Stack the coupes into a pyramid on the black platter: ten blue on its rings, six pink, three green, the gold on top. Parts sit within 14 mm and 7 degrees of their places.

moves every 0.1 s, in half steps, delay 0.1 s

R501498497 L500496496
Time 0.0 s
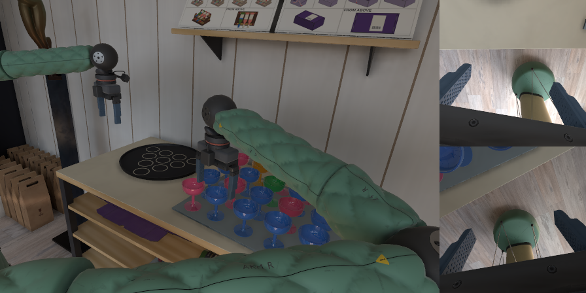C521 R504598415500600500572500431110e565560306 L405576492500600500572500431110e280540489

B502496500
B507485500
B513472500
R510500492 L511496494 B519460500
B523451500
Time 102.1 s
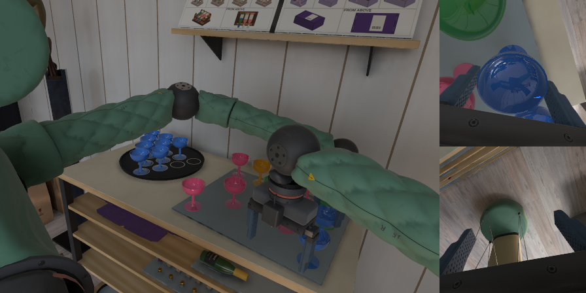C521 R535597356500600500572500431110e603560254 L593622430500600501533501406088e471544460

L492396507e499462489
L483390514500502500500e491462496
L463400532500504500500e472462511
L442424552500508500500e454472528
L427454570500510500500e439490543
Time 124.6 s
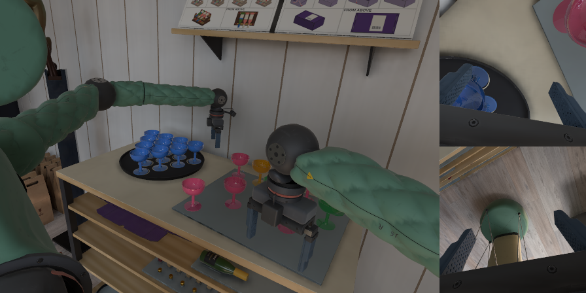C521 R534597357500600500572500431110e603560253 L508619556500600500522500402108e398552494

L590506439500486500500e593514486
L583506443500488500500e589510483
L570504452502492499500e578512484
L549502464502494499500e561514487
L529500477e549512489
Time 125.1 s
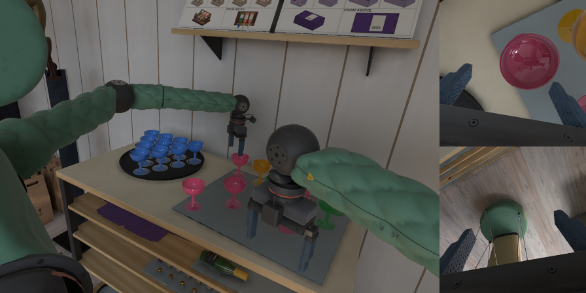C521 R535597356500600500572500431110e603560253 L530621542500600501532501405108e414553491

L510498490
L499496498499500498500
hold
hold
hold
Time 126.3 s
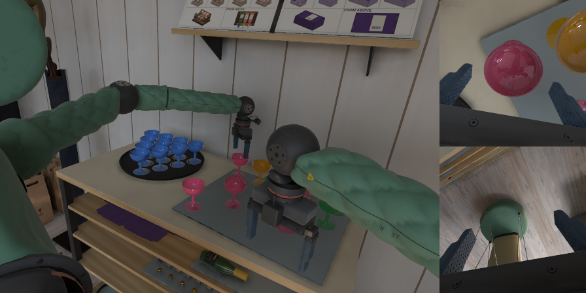C521 R535597356500600500572500431110e603560253 L533622540500600500533500406108e415553491

L499524498
L499534498
L497536499500500500496
L497528499
L497518499500500500496
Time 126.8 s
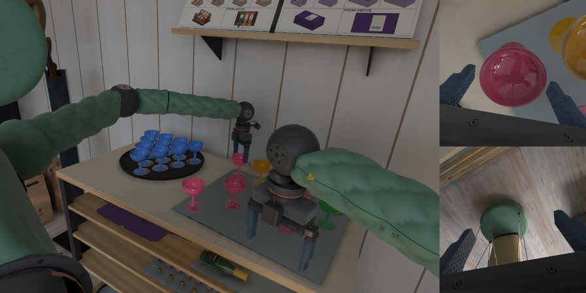C521 R535597356500600500572500431110e603560253 L533630540500600500533500406100e416558491

L497504499
L497498499500500500496
L497496499
L497496499500500500496
hold
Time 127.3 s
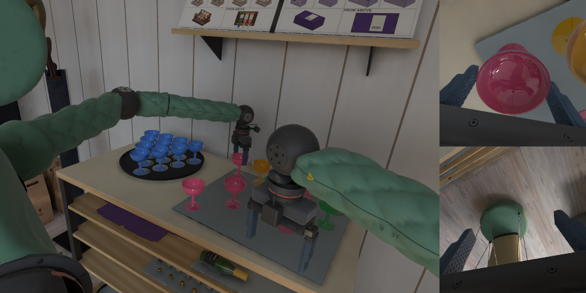C521 R535597356500600500572500431110e603560253 L533631540500600500533500406088e416558491

L497496499500500500496
L497492499e526500493
L497486499500500500496e524502494
L497474499e519502494
L495466498e517494493
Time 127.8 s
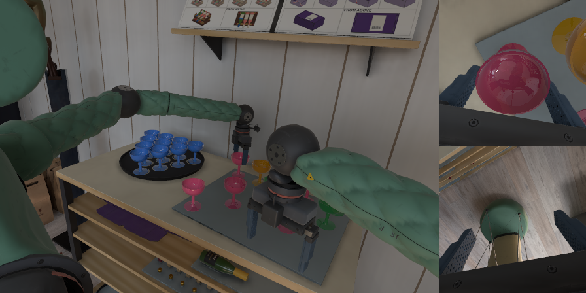C521 R535597356500600500572500431110e603560253 L533629540500600500533500406088e416557491

L490442503
L483424507
L468410516
L449412524
L432420533500498500500e467476502
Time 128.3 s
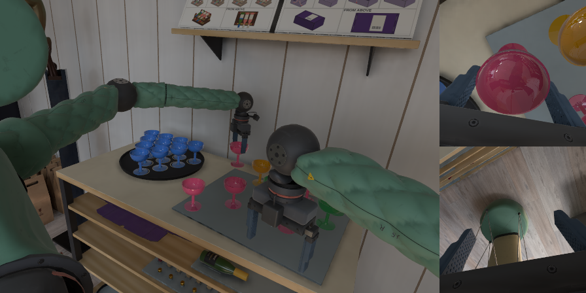C521 R535597356500600500572500431110e603560253 L528612543500600500533500406088e409549491

L419440540e461480503
L412456544500498500500e457490505
L409470546e453502505
L404480549500498500500e451506506
L400488551e453506505
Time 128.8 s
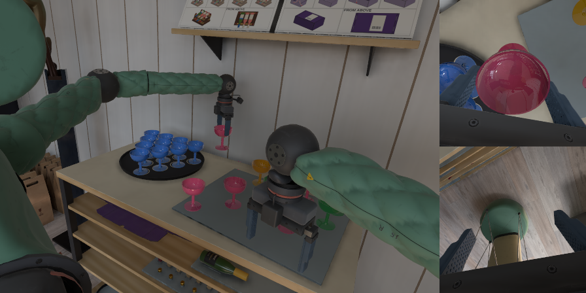C521 R535597356500600500572500430110e603560253 L506600554500600500534500406088e391544493

L401496548500498500500e455510505
L403498547500498500500e456514504
L404498546e461516503
L405498548501498502500e463514500
L404498549e465512499
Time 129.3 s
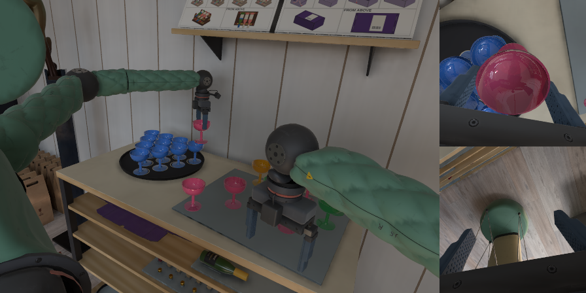C521 R534597356500600500572500431110e603560253 L480600567500600500536500407088e374546493

L404496546500498500500e468512500
L404496546500496500500e470512499
L404498546e475514500
L404498546e479512500
L404498546500498500500e481512499
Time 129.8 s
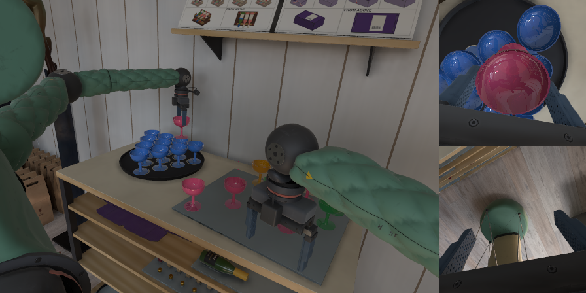C521 R534597357500600500572500431110e603560253 L455600580500600500538500407088e360548492

L406496545e486512499
L406496545501498502500e490512499
L411496545e498510501
L419496540e504508503
L437496530e508510502
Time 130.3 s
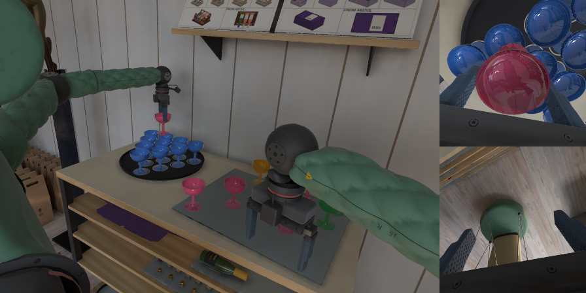C521 R534597357500600500572500430110e603560252 L430601593500600500539500408088e352550491

L455496518e510508501
L479494507
L493494499
hold
L500496496500498500500
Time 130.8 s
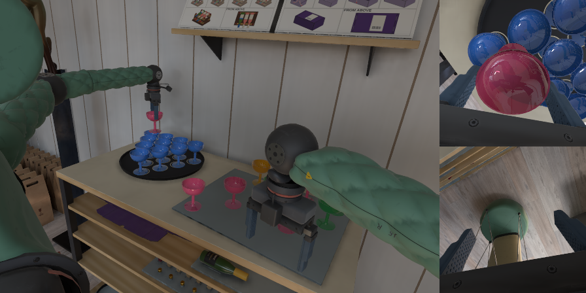C521 R534597357500600500572500431110e603560252 L422601596500600500539500408088e351550490

hold
hold
hold
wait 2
L503492494
hold
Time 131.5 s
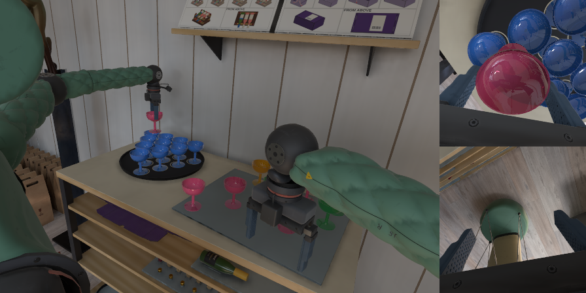C521 R534597357500600500572500431110e603560252 L422601596500600500540500408088e351550490

hold
hold
L498506496
L498518496502500499500
L498522496
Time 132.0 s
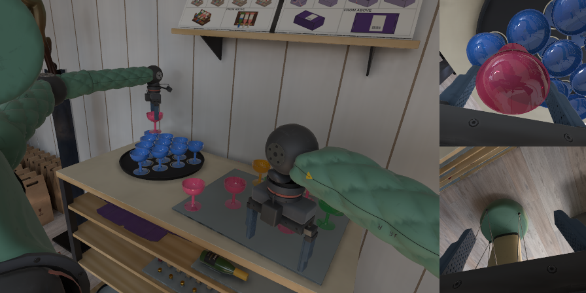C521 R534597357500600500572500431110e603560252 L422603596500600500540500408088e350551490

L500520496
L502512495
L501506497
hold
hold
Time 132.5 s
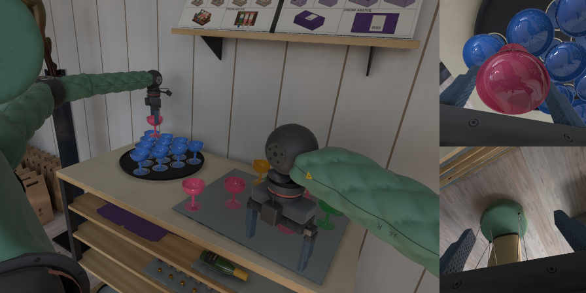C521 R534597356500600500572500431110e603560252 L422607596500600500540500408088e350553491

L500498496
hold
L500498496500500500520
hold
hold
hold
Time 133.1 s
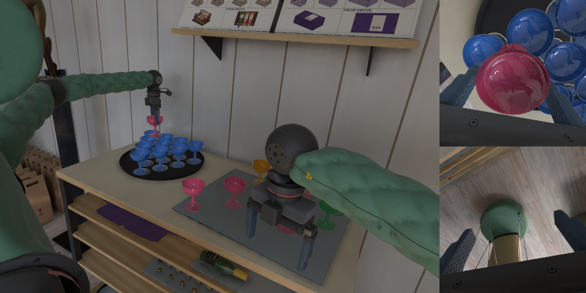C521 R534597357500600500572500431110e603560252 L422607596500600500540500408108e350553491

hold
hold
L500490496
L498472496
L502450495e527482503
L509430479e519474501
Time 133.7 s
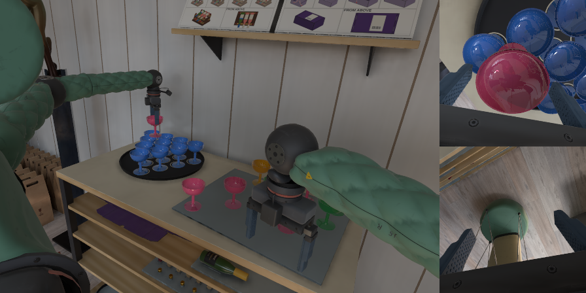C521 R534597357500600500572500431110e603560252 L422604596500600500540500408108e350551490

L517424461500498500500e508476498
L528456434500496500500e488490495
L542490411500494500500e479502495
L548514400500494500500e477508495
L549522398500492500500e483512498
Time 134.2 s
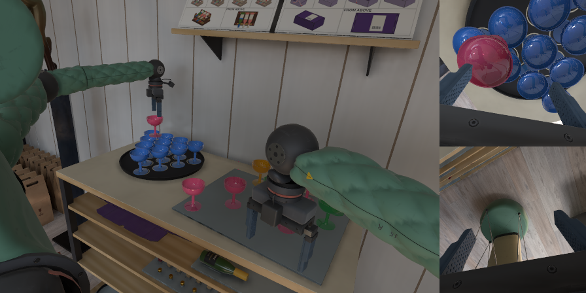C521 R534597356500600500572500430110e603560252 L429594581500600501543501410108e342548487

L550522392497492499500e485510497
L552522391497490499500e489508497
L550522392499490498500e498506501
L550522392500490500500e500504500
L549522395498490501500
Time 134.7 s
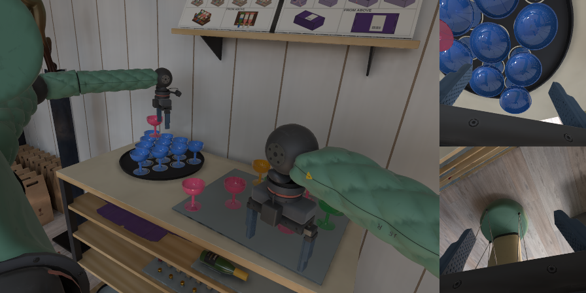C521 R534597357500600500572500431110e603560252 L443601554500600501550501413108e335550485

L549524395497490499500
L549524395497490499500
L550522392499488498500e523500508
L551522394500490500500e528498510
L550522392500490500500e534496511
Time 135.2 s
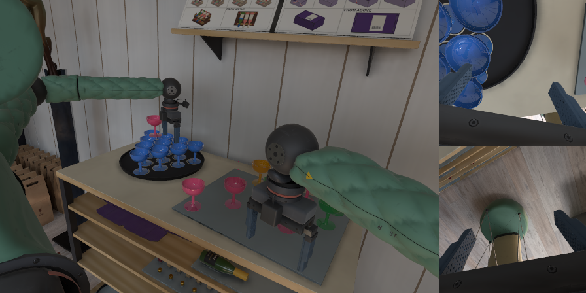C521 R534597357500600500572500431110e603560253 L456607528500600501558501419108e336551486

L550524392497490499500e539498513
L549522395497490499500e543494513
L549522395500490500500
L549520395500490500500
L550520392499492498500
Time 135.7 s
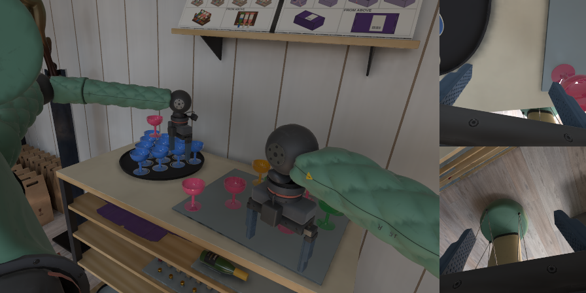C521 R534597357500600500572500431110e603560253 L471615498500600501566501425108e345550489

L549522395499492498500e565492514
L547522399500492500500
L545518407500494500500
L535514426498496501500
L522508449
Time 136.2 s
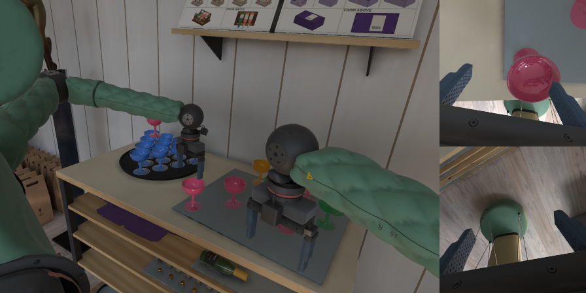C521 R535597356500600500572500431110e603560253 L483621474500600501571501429108e359548492

L509504475
L501500490499500498500
hold
hold
hold
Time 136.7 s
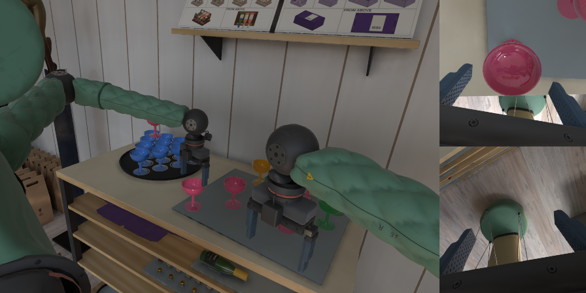C521 R534597356500600500572500430110e603560253 L485621471500600500571500429108e361549492

hold
L498498501
L496500502
hold
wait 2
L499510498500500500496e513500502
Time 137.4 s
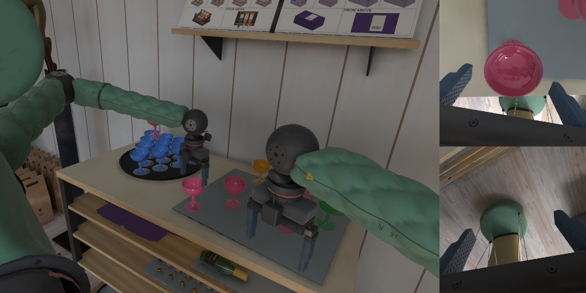C521 R534597356500600500572500431110e603560253 L485622471500600500571500429108e361549492

L499524498
L499534498
L499536498502498499496
L499528498
L498518496500500500496
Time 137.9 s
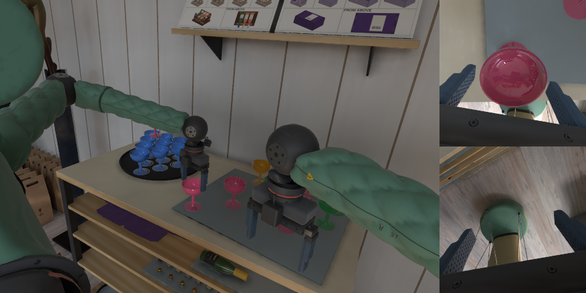C521 R535597356500600500572500431110e603560253 L485630471500600500571500430099e362551493

hold
L499500498500500500496
hold
L499496498500500500496
hold
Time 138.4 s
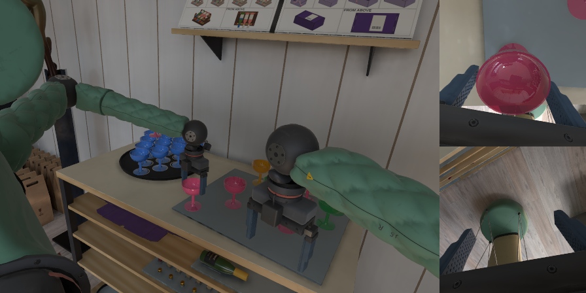C521 R534597356500600500572500431110e603560253 L485631471500600500571500430088e362552493

L499496498500500500496
L499492498
L497486499502500499496
L496476502
L496466505500500500500
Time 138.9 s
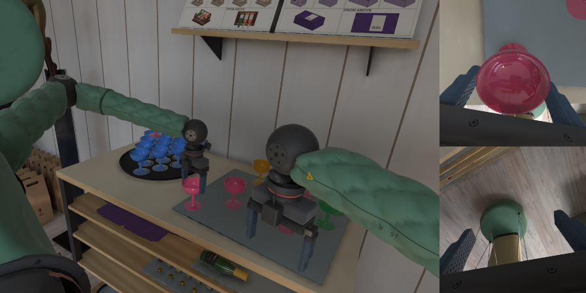C521 R535597356500600500572500431110e603560253 L484629471500600501571500430087e361551493

L487448518e489484497
L477436533e478480494
L464434554e463484491
L455440571500498500500e453492489
L450450583e453500489
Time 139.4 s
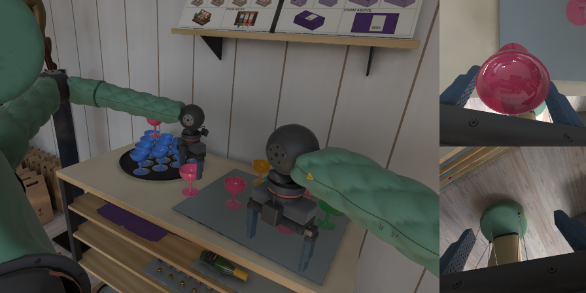C521 R535597356500600500572500431110e603560253 L479616480500600500571500430087e351547490

L447460586e456508490
L445468587500498500500e460508490
L445472587e465504490
L445474590501498502500
L445478587503498501500
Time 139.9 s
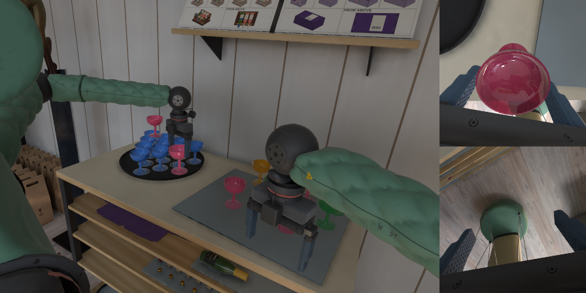C521 R534597357500600500572500430110e603560253 L463607506500600499572500431087e338549486

L445478590
L445478587500498500500e484506495
L445478587500496500500e488498495
L447478586
L446476589503498501500
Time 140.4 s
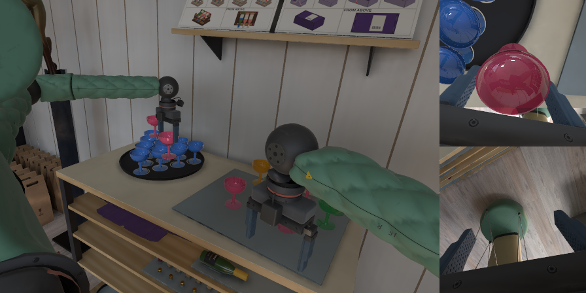C521 R534597357500600500572500431110e603560253 L448602530501600499574499433087e330551483

L445476587
L445478587501498502500e505498502
L445482587e511494503
L448484588503498501500e517496506
L446486589502498499500e521498509
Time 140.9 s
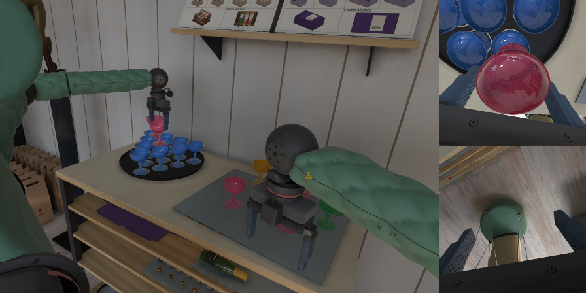C521 R534597357500600500572500431110e603560253 L435598552500600500575500434087e328551483

L448492584e524498510
L454502573503498501500
L467512552
L481516531
L492512511500500500500
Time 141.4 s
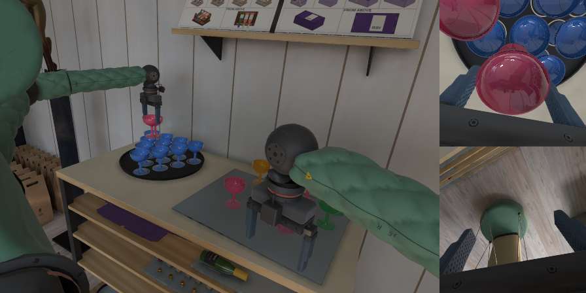C521 R534597357500600500572500431110e603560252 L423599571500600500576500435087e330552484

hold
hold
hold
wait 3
L502494495
hold
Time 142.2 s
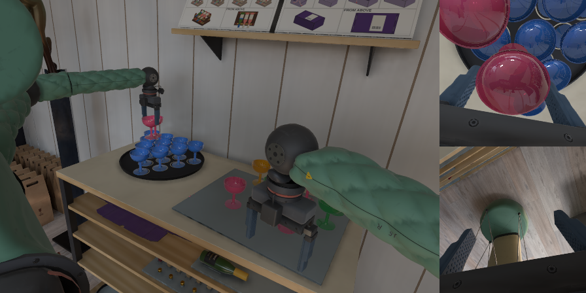C521 R534597357500600500572500431110e603560252 L423601572500600500576500435087e331552484

hold
hold
L499506498
L500518500
L500522500
